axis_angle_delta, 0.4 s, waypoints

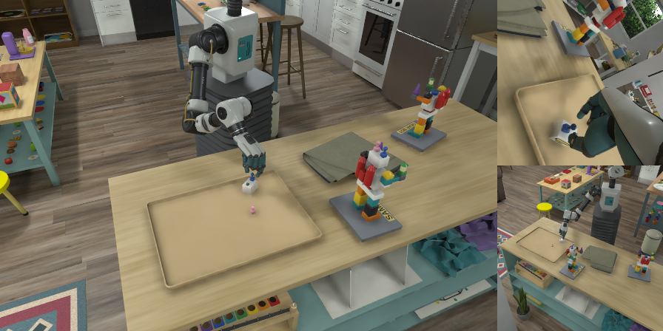R 556 -383 79, 11 -20 -97, 98 18 7, 17, tips 15 24 124, 15 69 125, 6 43 74, -10 40 66, -22 39 59. Base. Camera 1238 -1013 833, -59 53 -62, 67 74 -1

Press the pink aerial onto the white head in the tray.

position: 5.2 -4.7 2.2; rotation: 0.56 0.19 -0.81 10.2; gripper: 1.7; thumb: 0.0 0.0 0.1; index: 0.0 0.0 -0.1; middle: 0.0 0.0 0.0; ring: 0.0 0.0 0.0; little: 0.1 0.0 0.0
base: 0.0 0.0 0.0
